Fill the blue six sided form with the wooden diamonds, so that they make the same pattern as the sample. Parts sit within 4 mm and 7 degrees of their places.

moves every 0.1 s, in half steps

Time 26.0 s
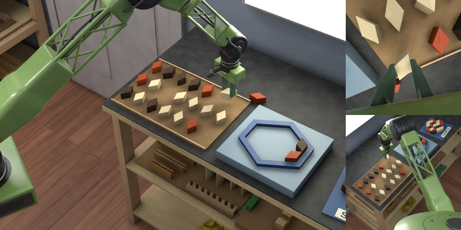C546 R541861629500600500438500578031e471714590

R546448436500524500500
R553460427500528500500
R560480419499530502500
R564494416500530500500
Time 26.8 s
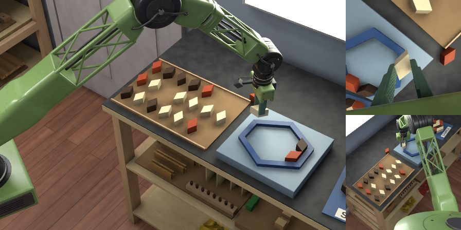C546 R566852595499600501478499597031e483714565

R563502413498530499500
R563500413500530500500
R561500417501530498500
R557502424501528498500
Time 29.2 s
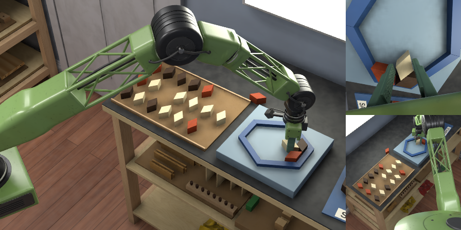C546 R587863565500600498512502599039e496729548

R482486499466500504500
R496498491470500504500
R511504479483500502500
R523502474
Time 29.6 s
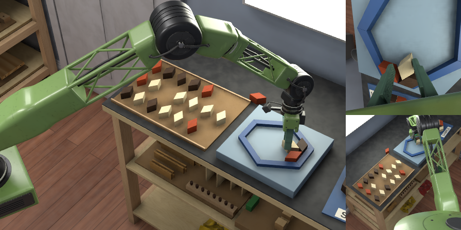C546 R585861563497598479512522597039e496731554

R520500476
R511502488
hold
R501498498
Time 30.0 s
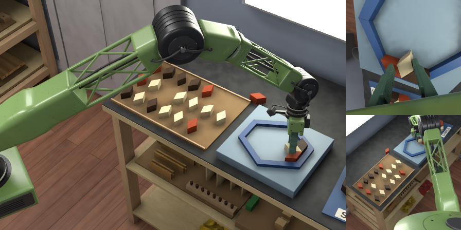C546 R588861560497598478512522597039e498733552

hold
hold
R501484503
R501470512
R493472530502498501500
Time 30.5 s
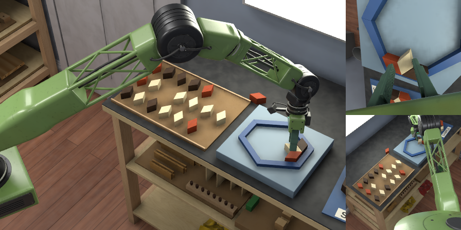C546 R588858560498598478512522597039e497731552

R485486553506494501506
R480496575512492499500
R475498589515490501500
R473500597515488501500
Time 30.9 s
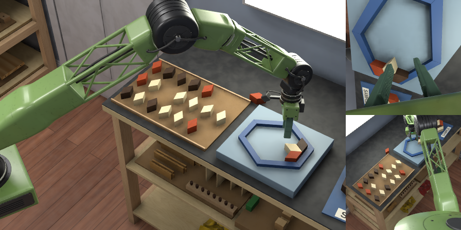C546 R584856576498599486506514599045e493728559

R474502599516488500500
R474500599517488498500
R472500598516486500500
R470500597512486499500
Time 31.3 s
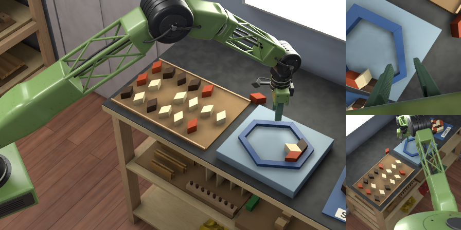C546 R578856598500600497496503600045e489726568

R471500596507488499500
R474500595503488499500
R473500592502488501500
R472506589502488501500
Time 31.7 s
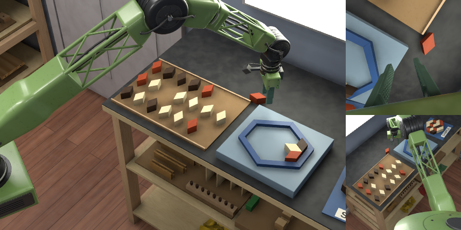C546 R572856619500600500487500599045e485727580

R476512582500490500500
R480518566500492500500
R486518547500494500500
R494510524
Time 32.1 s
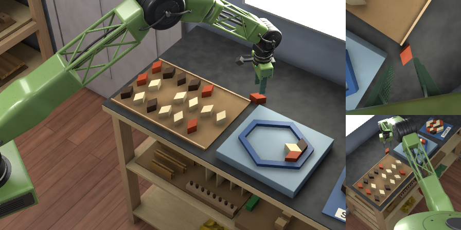C546 R568859633500600500481500598045e483732589

hold
hold
hold
R502524501
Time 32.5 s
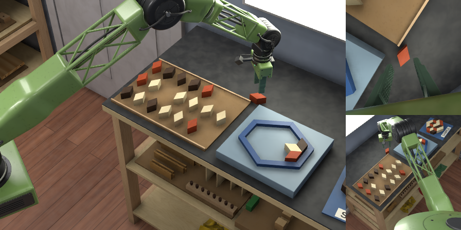C546 R568860635500600500480500598045e483732590

R502546501
R502556501
R502546501500502500500
R502532501
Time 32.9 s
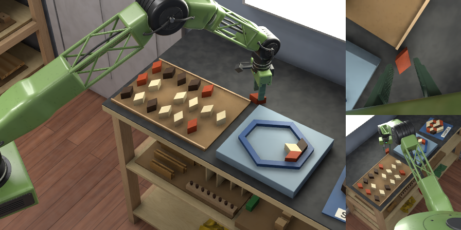C546 R568870635500600500481500598045e486739591

R502520501
R500506500
hold
R500500500500500500479
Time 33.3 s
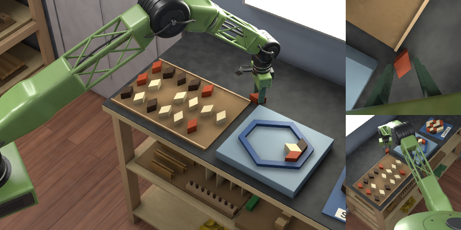C546 R569873635500600500481500598045e486741592

hold
R500500500
hold
hold
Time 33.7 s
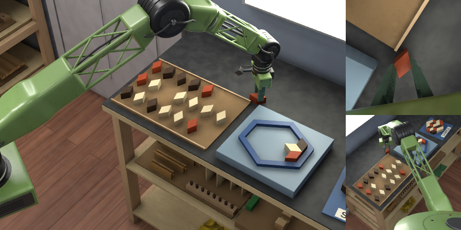C546 R569872635500600500481500598031e486740592

hold
R500496500
R500472500500500500490
R500444496500498500500
R507432474500492500500
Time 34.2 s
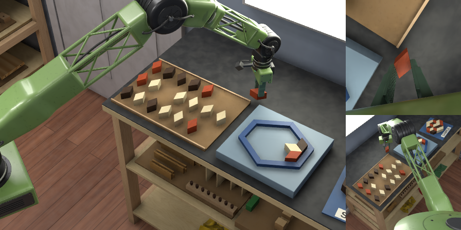C546 R569864634500600500480500598031e485736591

R516438449500482500500
R523442433500476500500
R524446422500472500500
R529466413500468500500
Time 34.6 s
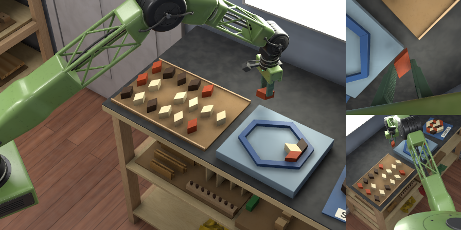C546 R573852619500600500461500592031e484727581

R531488405500468500500
R532498403500468500500
R532498403500468500500
R533498402500470500500
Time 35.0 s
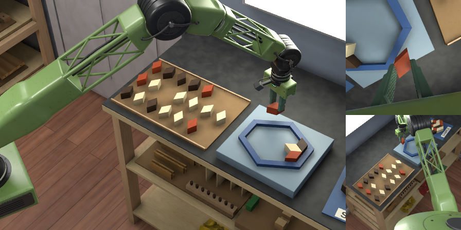C546 R580851597500600501440499580031e488724568

R532500403497470501500
R528500406498470499500
R527502412500472500500
R523506428500478500500
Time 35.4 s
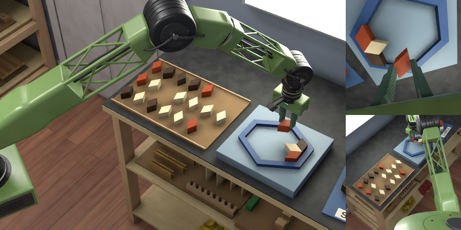C546 R586852577500600500424500565031e492724555

R519510449500484500500
R510506473498492499500
hold
hold
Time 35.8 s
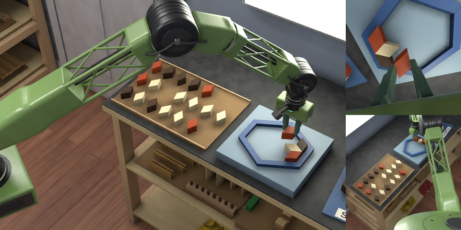C546 R588853572500600500420500560031e494725551

hold
hold
hold
R500520500502500501500
R500538500503498499500
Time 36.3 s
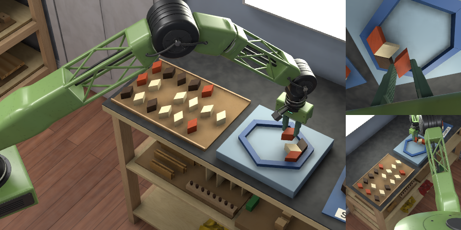C546 R588856572500600501420500560031e494726551

R501544498
R500534500
R500524500
R500514500500500500510
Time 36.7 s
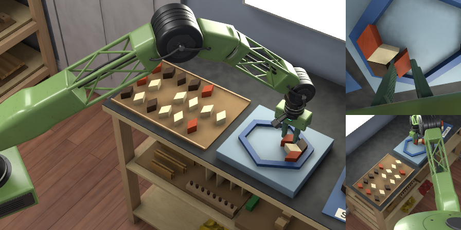C546 R588862572500600501420500560031e497731551

R500504500500500500508
hold
hold
R499498497498500499500
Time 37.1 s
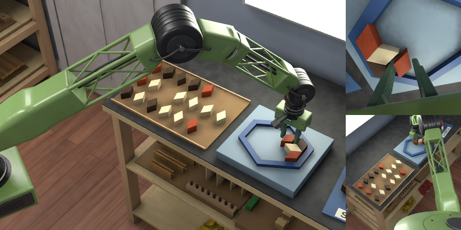C546 R588863572501600501420500560039e497731551

R500492496491500488500
R500486496481502476500
R501486498481502476500
R505498496485500481500
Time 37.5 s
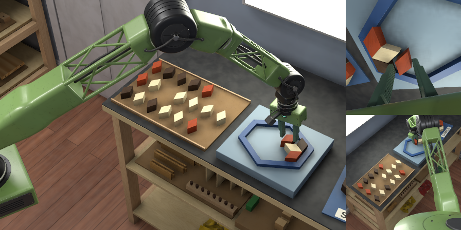C546 R588861571515598489422518559039e493725555

R516504488491500488500
R517498484
R517500486
R509500491
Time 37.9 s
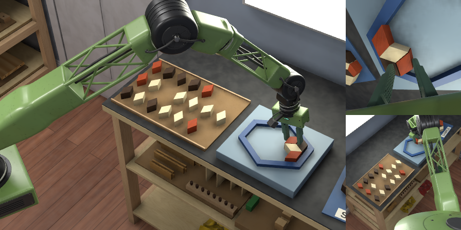C546 R592861568518597486422523559039e493726555

R504500497
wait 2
R496484503
R490468506502500501500
R472470519504504502500
